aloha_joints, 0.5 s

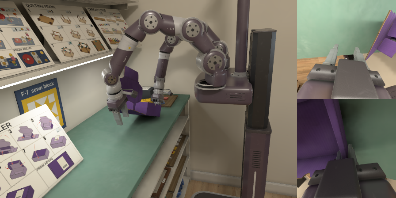R joints 0 41 53 71 61 29 -57, 428 -96 20, 1 42 -91, -2 -91 -42, 13. L joints 25 33 30 82 20 44 -43, 450 309 154, -1 -26 -97, -6 -96 26, 52. Torso joints 817. Base. Camera -45 1172 561, 36 -88 -31, -93 -36 -8
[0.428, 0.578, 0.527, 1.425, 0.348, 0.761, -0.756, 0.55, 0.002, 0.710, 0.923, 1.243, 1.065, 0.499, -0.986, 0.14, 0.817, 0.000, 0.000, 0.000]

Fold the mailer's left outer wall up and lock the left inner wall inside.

[0.427, 0.579, 0.527, 1.425, 0.346, 0.760, -0.754, 0.55, 0.000, 0.704, 0.932, 1.243, 1.074, 0.499, -0.996, 0.00, 0.817, 0.000, 0.000, 0.000]
